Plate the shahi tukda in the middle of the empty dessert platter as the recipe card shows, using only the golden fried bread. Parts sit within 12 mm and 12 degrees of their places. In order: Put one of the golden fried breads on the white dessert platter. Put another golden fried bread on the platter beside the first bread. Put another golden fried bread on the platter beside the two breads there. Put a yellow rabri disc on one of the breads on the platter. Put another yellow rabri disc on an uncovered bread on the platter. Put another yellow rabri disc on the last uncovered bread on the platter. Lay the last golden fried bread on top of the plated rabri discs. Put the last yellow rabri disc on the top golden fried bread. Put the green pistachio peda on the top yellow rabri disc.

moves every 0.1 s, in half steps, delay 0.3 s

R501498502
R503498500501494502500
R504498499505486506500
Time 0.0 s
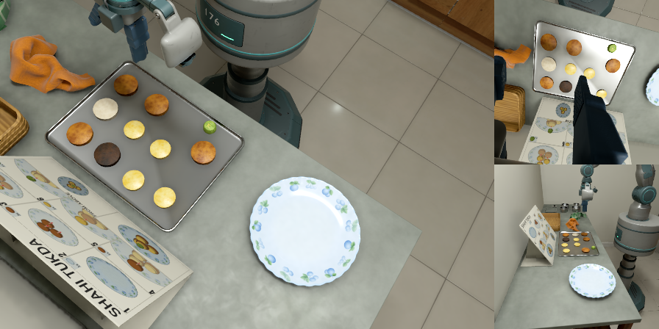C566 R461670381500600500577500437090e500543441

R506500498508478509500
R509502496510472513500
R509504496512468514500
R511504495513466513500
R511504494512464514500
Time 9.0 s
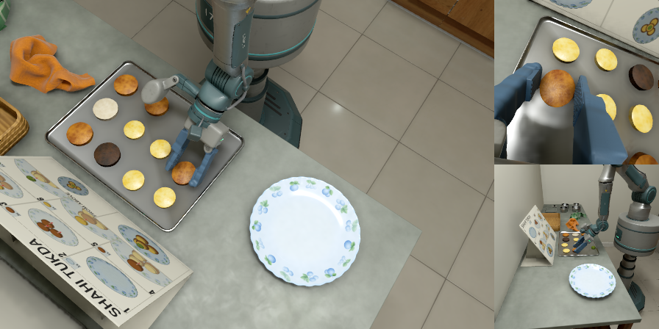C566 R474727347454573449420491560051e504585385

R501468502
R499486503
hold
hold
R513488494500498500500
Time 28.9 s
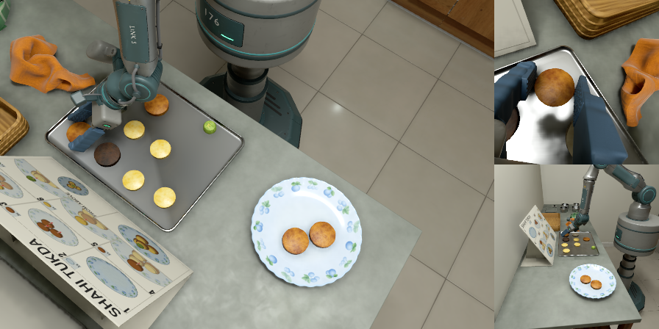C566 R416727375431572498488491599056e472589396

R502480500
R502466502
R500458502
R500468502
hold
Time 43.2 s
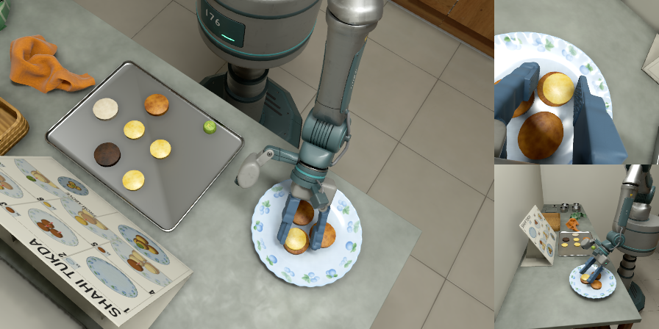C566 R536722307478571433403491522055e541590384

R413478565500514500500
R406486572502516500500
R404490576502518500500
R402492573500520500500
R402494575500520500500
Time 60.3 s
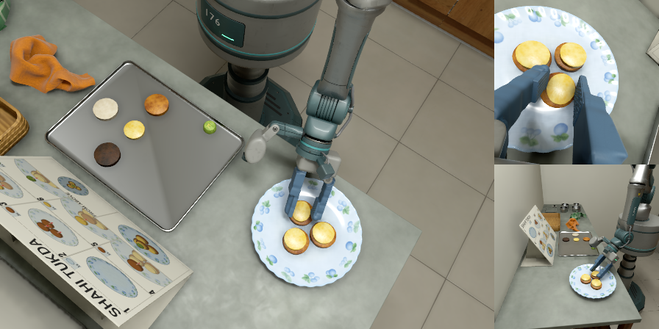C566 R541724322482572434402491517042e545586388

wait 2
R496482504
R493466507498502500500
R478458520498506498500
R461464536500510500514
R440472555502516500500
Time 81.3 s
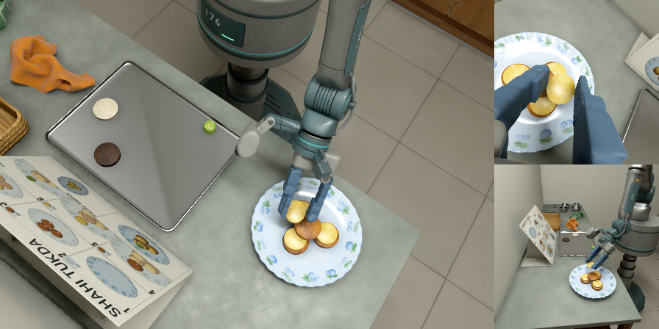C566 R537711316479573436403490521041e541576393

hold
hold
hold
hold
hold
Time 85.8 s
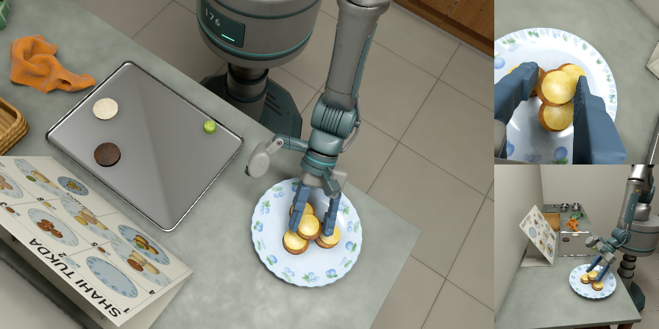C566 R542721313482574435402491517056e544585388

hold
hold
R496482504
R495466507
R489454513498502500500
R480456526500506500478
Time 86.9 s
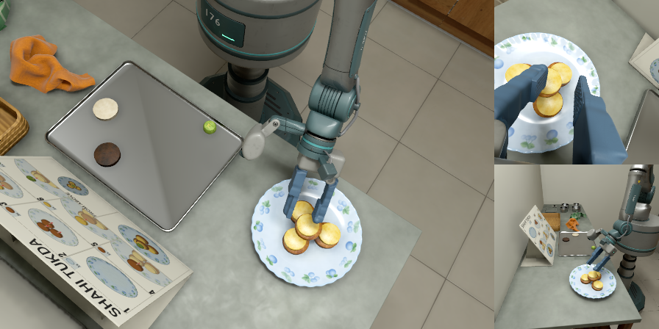C566 R537711319478573436403491523042e541576394

R429502591502532501500
R429502592500534500500
R428506592500534500500
R428508592503536501500
R427510593503536501500
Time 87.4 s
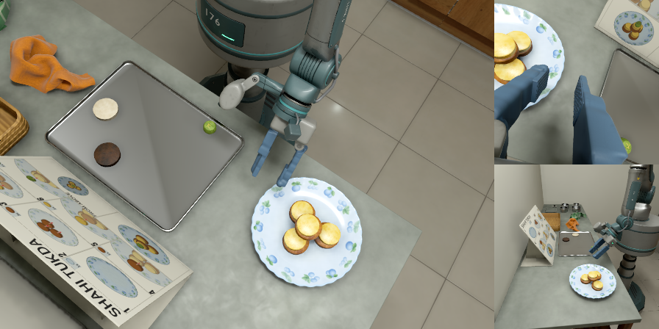C566 R519711341464574443411491545042e538571397

R428512593500538500500
R429516591500538500500
R434524587501536502500
R440530580501532501500
R457532559501524501500
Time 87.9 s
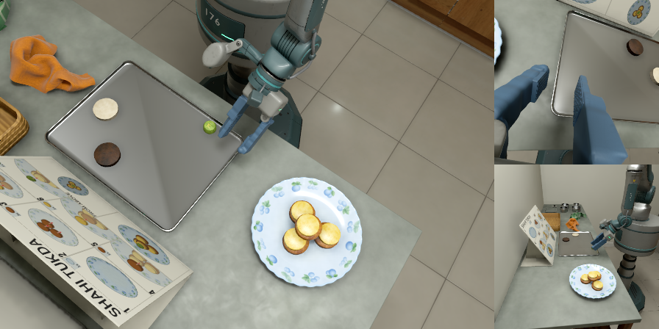C566 R501714364448574457430492571042e534571397

R474528536500516500500
R488516518
hold
hold
hold
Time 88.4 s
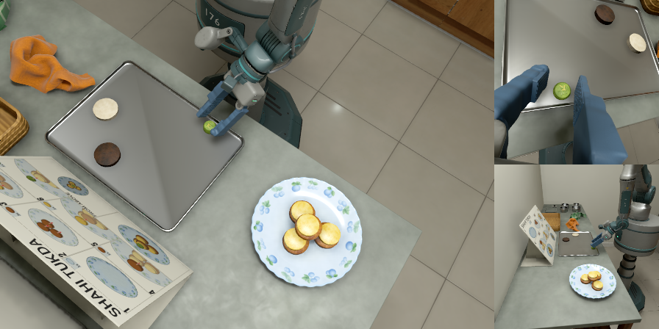C566 R490721379440574470446491584042e529578389

hold
hold
R502500501
hold
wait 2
R496500502
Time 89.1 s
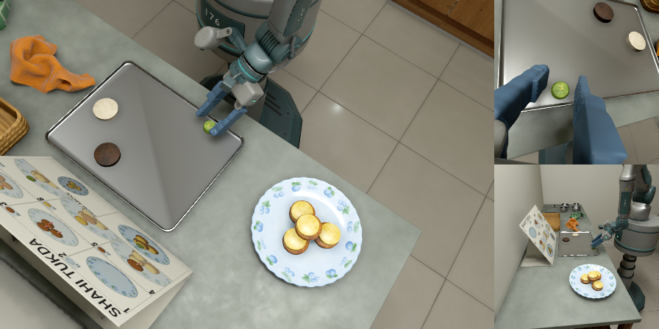C566 R489721379440574470447491584042e529579389

R494506501
R494520501
R497530500
R500524500
R502510501
R502500501
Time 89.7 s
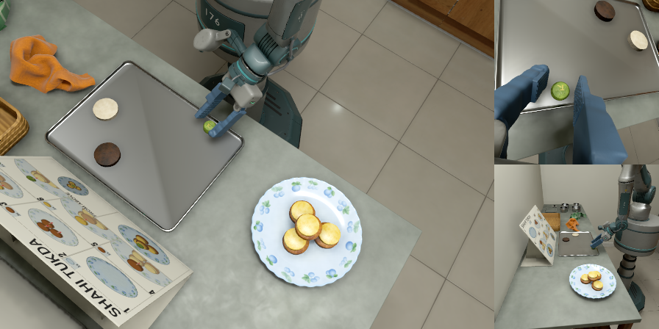C566 R489724379440574470447491584042e529582387

hold
R502498501501500498485
hold
R499498502500500500500
hold
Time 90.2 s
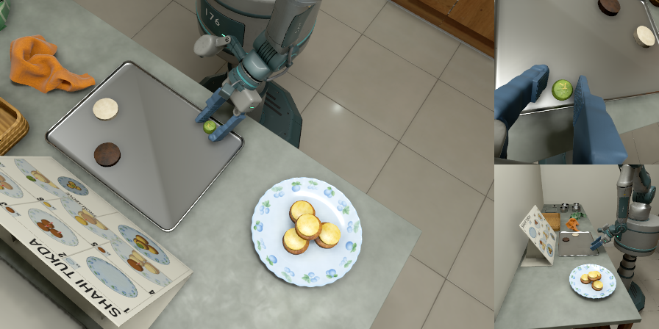C566 R489727378440574470447491584042e529586385

hold
R500490503
R500480503
R500466503
R499458504
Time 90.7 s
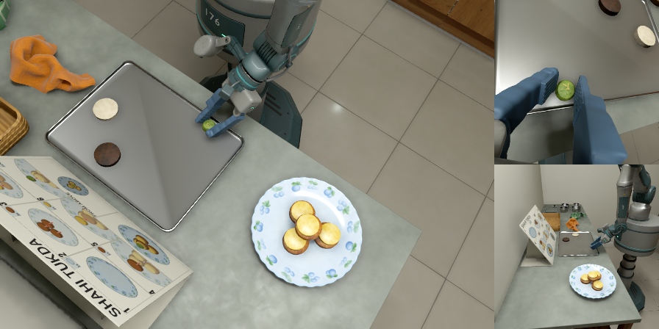C566 R489727378440575470447491584028e529585385

R499468504
hold
hold
hold
R510488490499496502500
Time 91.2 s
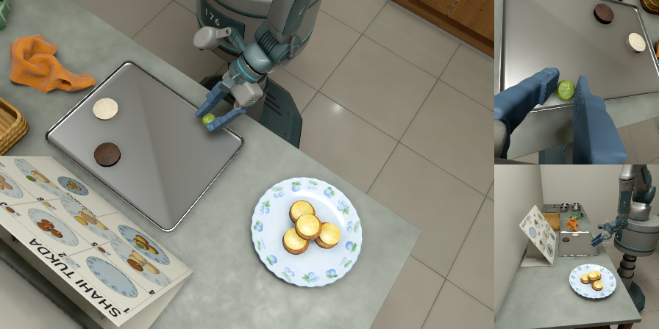C566 R489720379441575470446491584028e528578390

R521478476499490502500
R538468454500480500500
R554466436500472500500
R566468422500466500500
R571472416500464500500
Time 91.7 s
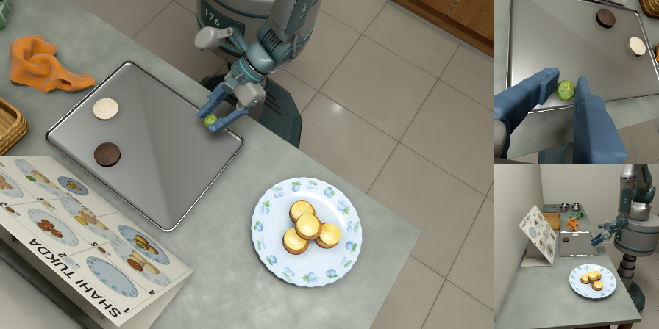C566 R491718376441574468444490582028e530576391

R573474413499462499500
R573476415499462498500
R574478413499462498500
R575480414499464498500
R573484414500466500500
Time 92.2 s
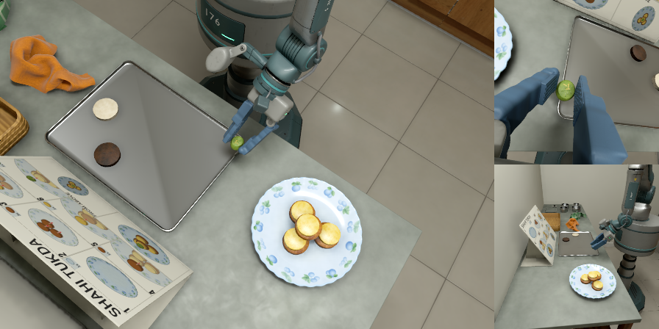C566 R507712356452575453423490563028e535569398

R575486416498466501500
R576490415497468499500
R573492416499470498500
R571500418500474498500
R566510425500478498500
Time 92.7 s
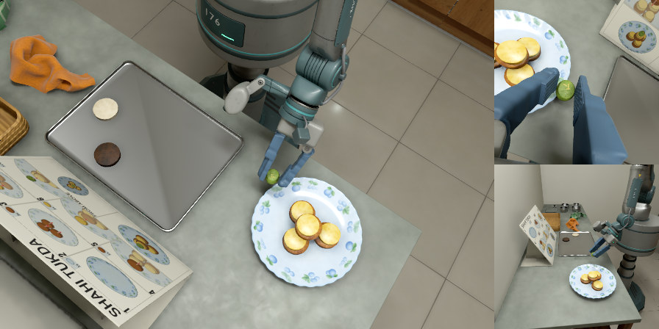C566 R526708334469575441407490536028e539569399

R549520445498484498500
R529522467498490500500
R511514489
R504504500
hold
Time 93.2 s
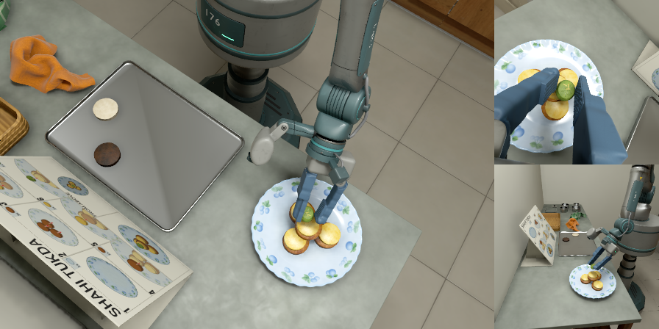C566 R543709314482575436402490516028e542575395

hold
hold
hold
hold
R498496504
hold
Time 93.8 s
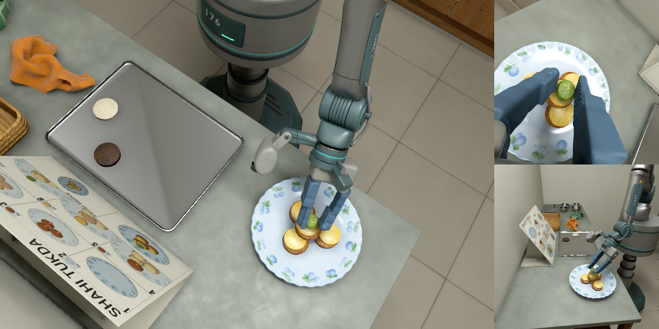C566 R545712312483574435401490514028e543578393

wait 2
R500510502
R500520502500498498500
R500520504
R498510502
R500504504
R500502502500500500511
hold
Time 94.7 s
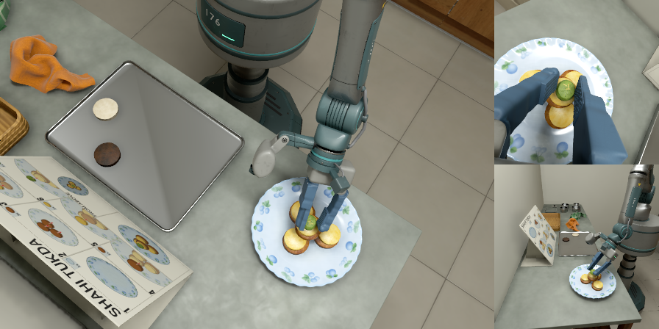C566 R545715312484575435401491513028e543580391

hold
hold
hold
hold
hold
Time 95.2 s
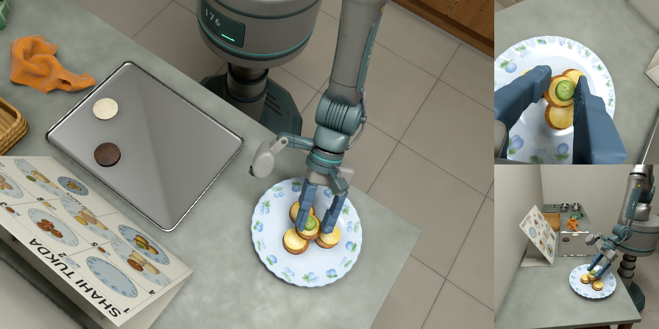C566 R545716312485575435401491513039e543581391

R496482504
R494466506
R497444516
R502432528500500500540
R507428544500500500540
R507438554500500502540
R507454550500502502540
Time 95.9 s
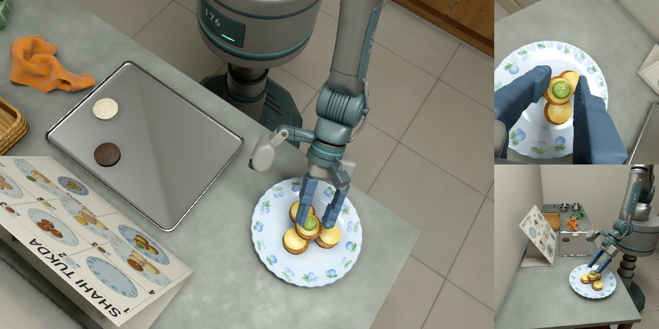C566 R544709314485575435401491513039e542576394

R506470538500502500520
R501486522
hold
R500498502
hold
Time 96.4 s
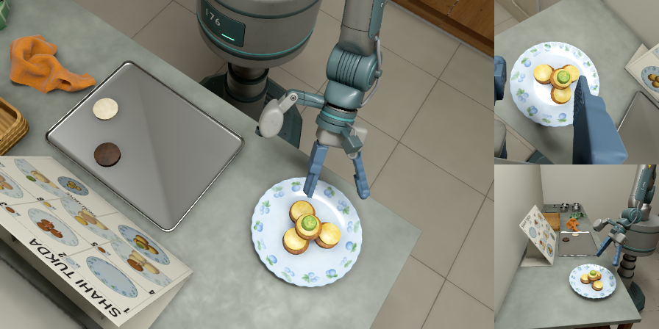C566 R546697324484575435401491514090e542564406

hold
hold
R512502495500496500500
R527510486500494500500
R547528475498492500500
R561544465498490500500
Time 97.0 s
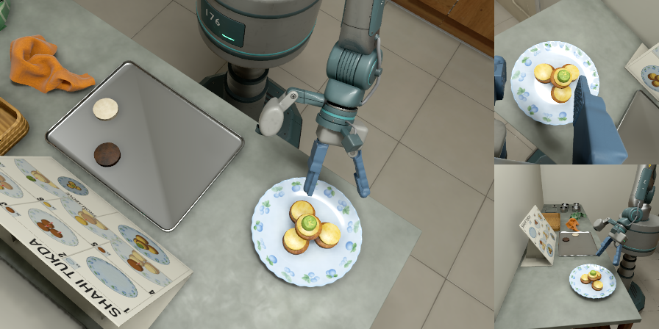C566 R546697325484575436401491514090e542563406

R569560462498488500500
R570566461498488500500
R564568465498490500500
R559566468500490500500
R545550476500492498500
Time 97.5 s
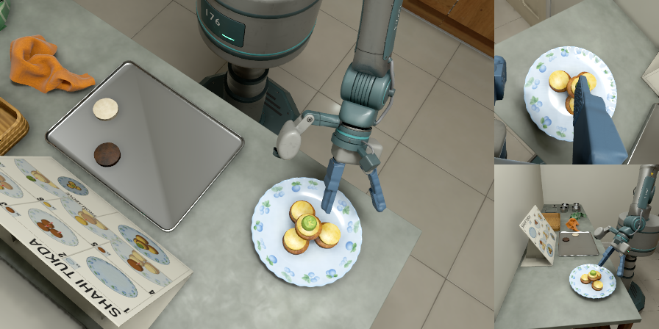C566 R558706317488574434401491507090e549573399

R533528482498494498500
R519508491
R508500499
hold
hold
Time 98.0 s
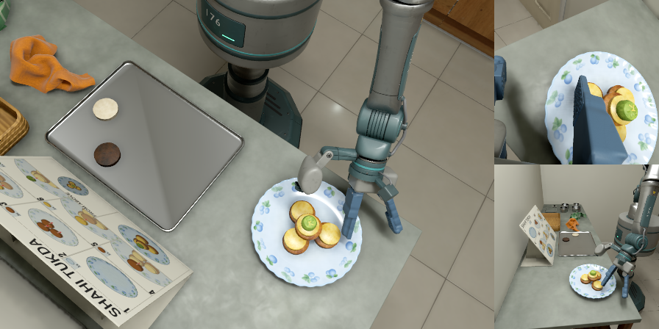C566 R571721309493574433400491500090e557588391

R498506502
R498516502
R498522502
R498520502
R498512502500498500500
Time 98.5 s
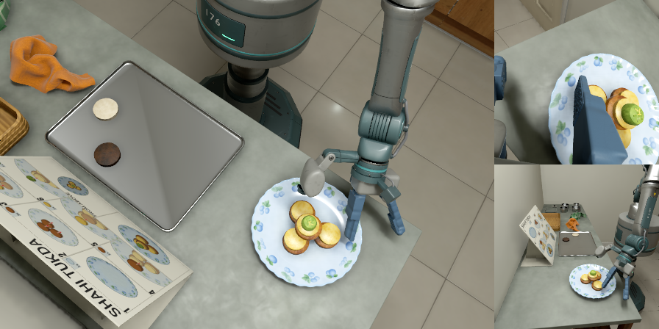C566 R572721309494574433400491499090e557589391

R496506504
R492500503
R490498503
R490498501
R490498501
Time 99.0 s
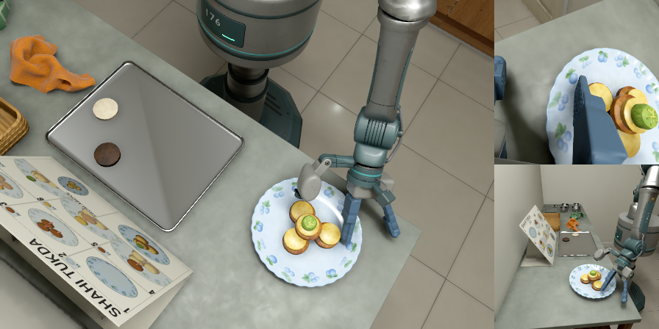C566 R572726309494574433400491499090e558592389

R490498503
R490496503
R492496503
R494496503
hold
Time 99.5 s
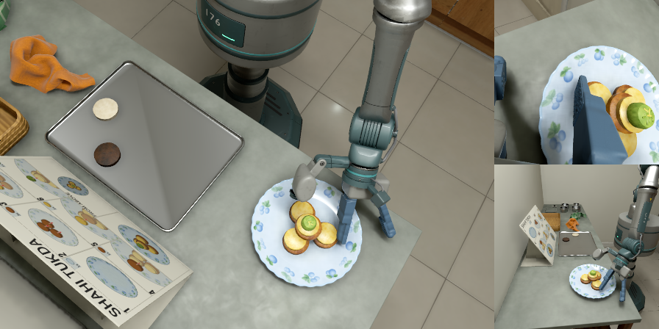C566 R569727309494574433400491498090e556592388

R502496502
hold
hold
hold
R502480504500502500500
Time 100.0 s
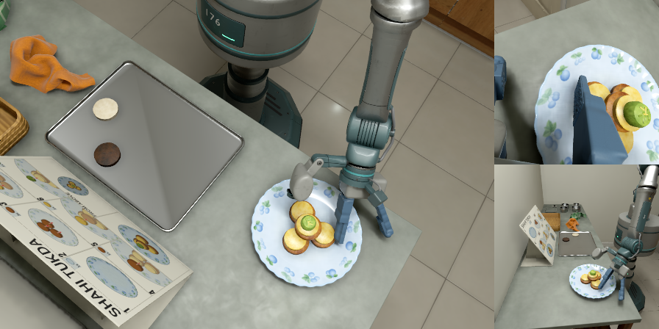C566 R568726309494574433400491499090e556592388

R502458504500504500500
R497428508500508500500
R487410515500510500500
R472406530500510500500
R456416546500508500500
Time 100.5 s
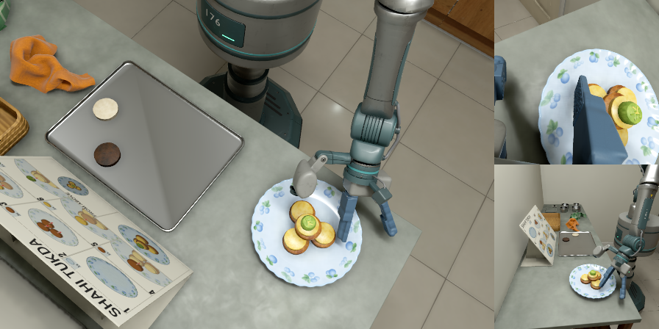C566 R569721309493574433400491500090e556589390

R442432556
R435446559500504500500
R441466549
R458480536
R476492520
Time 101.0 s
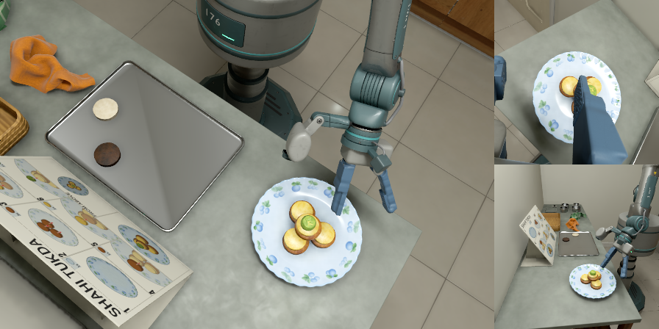C566 R559701319489574434401491507090e549571401

hold
hold
hold
hold
hold
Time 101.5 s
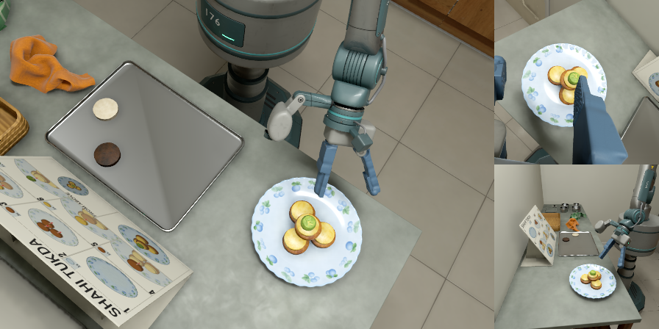C566 R552698324488574434401491508090e544564406

hold
hold
hold
hold
hold
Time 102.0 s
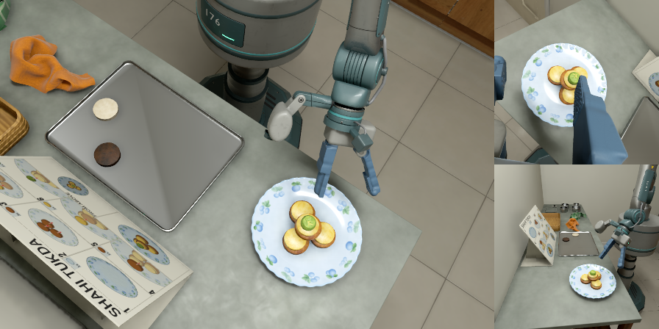C566 R552698324488574434401491508090e544564406

hold
hold
hold
hold
hold
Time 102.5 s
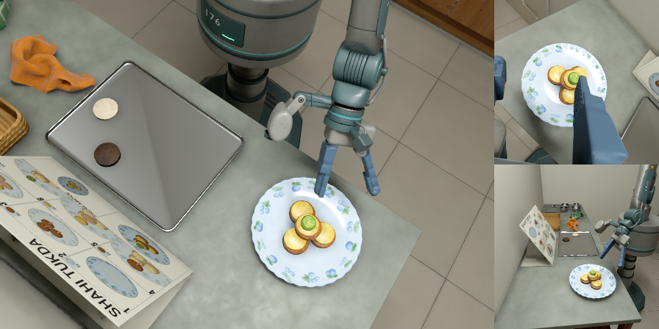C566 R552698324488574434401491508090e544564406

done
